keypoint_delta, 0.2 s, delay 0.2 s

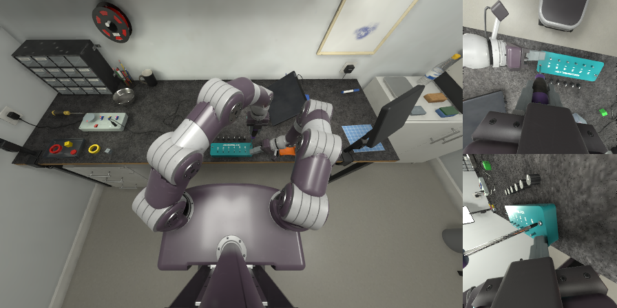R 121 809 408, -81 58 -1, 58 81 1, 0. L 117 650 445, 0 100 1, -100 0 0, 29. Base. Head 0 64. Camera 855, 0 90 44, 100 0 0

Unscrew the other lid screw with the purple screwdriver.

R498506499502505501503505501 L500507501530500499472500499 B500500500
